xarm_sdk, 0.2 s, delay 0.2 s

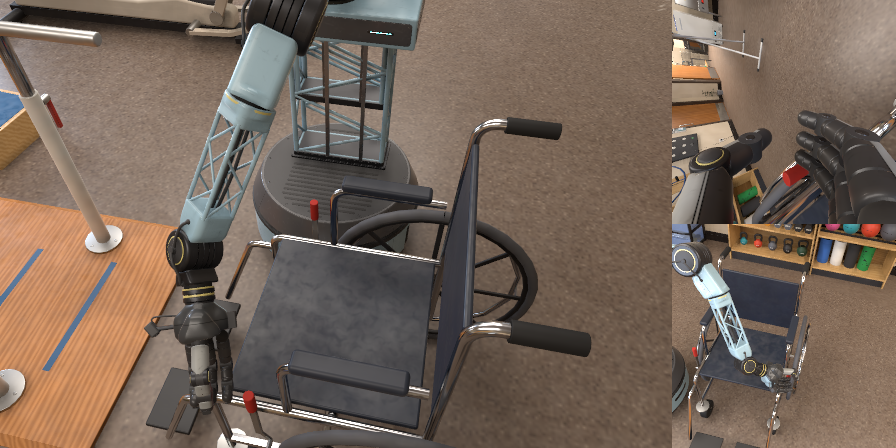R 1004 -29 601, 75 28 -60, -56 -21 -80, 32, tips 0 -28 176, 30 26 178, 0 27 178, -30 27 178. Camera 1340 286 1523, -65 -14 -74, -21 98 0
arm.set_servo_cartesian([1003.9, -28.6, 601.5, -126.7, -0.2, -69.3])
arm.set_gripper_position(176)
arm.move_thumb(0.0, -28.4, 176.0)
arm.move_index(30.3, 26.0, 178.0)
arm.move_middle(0.0, 26.5, 177.9)
arm.move_ring(-30.3, 26.9, 177.9)

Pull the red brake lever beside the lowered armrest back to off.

arm.set_servo_cartesian([1003.3, 4.2, 598.9, -126.7, -0.2, -69.3])
arm.move_thumb(0.0, -27.8, 175.6)
arm.move_index(30.3, 25.9, 177.7)
arm.move_middle(0.0, 25.7, 178.0)
arm.move_ring(-30.3, 26.6, 178.2)
